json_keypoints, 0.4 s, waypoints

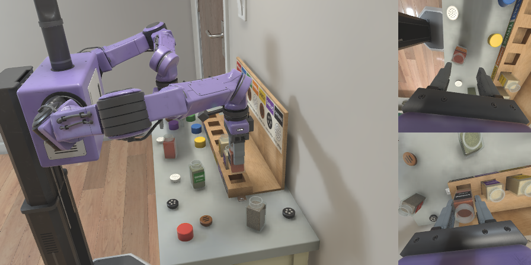R 525 -240 114, 0 1 -100, -1 100 1, 45. L 356 -27 135, 0 0 -100, 100 -8 0, 58. Base. Camera 340 -1089 660, 9 88 -47, 99 -13 -7
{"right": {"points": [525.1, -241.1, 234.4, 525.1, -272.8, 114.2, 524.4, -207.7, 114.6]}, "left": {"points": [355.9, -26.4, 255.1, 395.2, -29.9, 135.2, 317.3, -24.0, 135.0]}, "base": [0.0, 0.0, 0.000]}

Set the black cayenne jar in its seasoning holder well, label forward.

{"right": {"points": [525.0, -241.0, 234.7, 525.0, -267.7, 114.6, 524.4, -212.7, 114.9]}, "left": {"points": [339.8, -19.1, 231.7, 377.2, -28.5, 111.6, 301.2, -10.5, 111.9]}}
